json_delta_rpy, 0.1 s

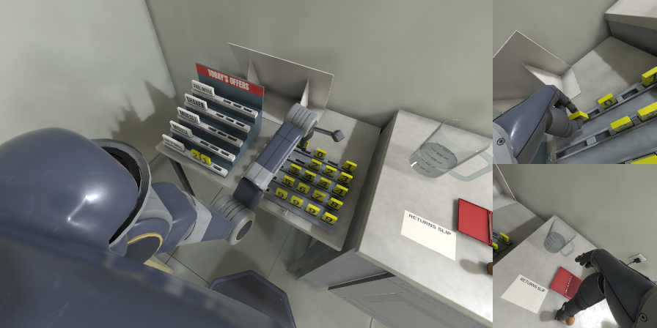R 517 -339 1119, 0 0 -100, 100 0 0, 96, tips 15 -12 123, 21 106 124, 4 106 125, -13 107 122, -28 104 102. L 620 123 893, 4 0 -100, -100 -8 -4, 0, tips 15 -36 124, 17 -56 126, 7 -44 67, -10 -40 59, -21 -40 54. Base. Head 32 56. Camera 95 36 1470, 48 30 -83, 53 -85 0

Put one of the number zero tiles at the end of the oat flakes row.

{"left": {"position": {"x": -16.7, "y": 17.4, "z": 2.6}, "middle": {"middle_x": 0.0, "middle_y": 0.0, "middle_z": -1.4}, "little": {"little_x": -0.5, "little_y": -1.1, "little_z": -1.0}}}
